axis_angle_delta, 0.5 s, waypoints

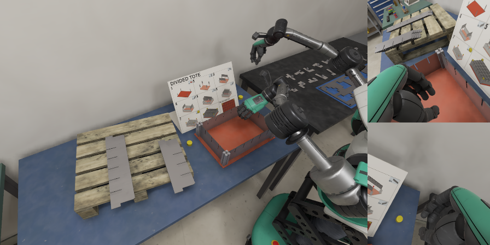R 670 -240 315, -6 3 -100, 84 -54 -6, 14, tips 15 32 124, 24 62 126, 7 62 125, -10 40 66, -21 39 59. L 566 -9 163, 30 -4 -95, -33 -94 -6, 18, tips 15 -30 125, 22 -63 125, 4 -63 125, -13 -63 121, -27 -66 110. Base. Camera 265 731 858, 49 -49 -72, -72 -70 -1

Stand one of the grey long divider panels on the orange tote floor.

right position: 0.0 0.2 0.0; rotation: -0.97 0.22 -0.05 0.1; gripper: 1.4; thumb: 0.0 0.0 0.0; index: 0.0 0.0 0.0; middle: 0.0 0.0 0.0; ring: 0.0 0.0 0.0; little: 0.0 0.0 0.0
left position: 0.0 0.1 0.0; rotation: -0.97 0.22 -0.10 0.1; gripper: 1.8; thumb: 0.0 0.0 0.0; index: 0.0 0.0 0.0; middle: 0.0 0.0 0.0; ring: 0.0 0.0 0.0; little: 0.0 0.0 0.0
base: 6.7 12.5 1.4
